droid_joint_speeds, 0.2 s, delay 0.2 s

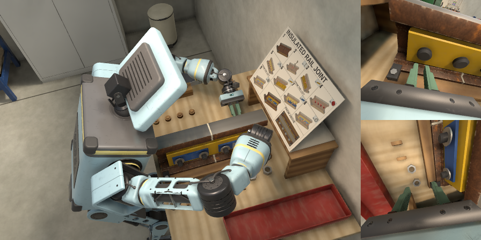R joints 142 31 -123 90 -63 61 -135, 572 -162 169, 8 18 -98, -5 98 17, 54. L joints 91 40 -75 76 -44 55 -79, 582 102 94, 1 -91 -42, -100 -2 1, 16. Torso joints 408. Base. Camera 252 -766 1316, 4 61 -79, 97 -22 -12

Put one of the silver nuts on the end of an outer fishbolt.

[-0.21, -0.11, -0.09, -0.05, -0.50, -0.21, 0.09, 0.51, 0.00, 0.01, 0.00, 0.02, 0.00, -0.01, 0.01, 0.86, -0.001, 0.000, 0.000, 0.00]
